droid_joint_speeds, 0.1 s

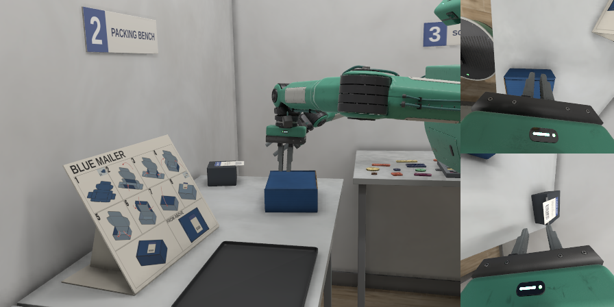R joints 75 74 -84 118 37 -49 -32, 642 -381 129, 80 4 -59, 59 9 80, 38. L joints 99 23 -96 93 -86 87 -31, 607 53 152, 6 3 -100, 98 -19 5, 12. Torso joints 515. Base. Camera 641 1388 449, 9 -98 -19, -100 -8 -4

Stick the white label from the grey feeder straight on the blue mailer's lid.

[0.07, -0.44, -0.23, -0.67, -0.21, 0.33, 0.16, 0.67, -0.06, -0.11, 0.05, -0.30, 0.19, 0.02, 0.35, 0.89, 0.004, 0.000, 0.000, 0.00]
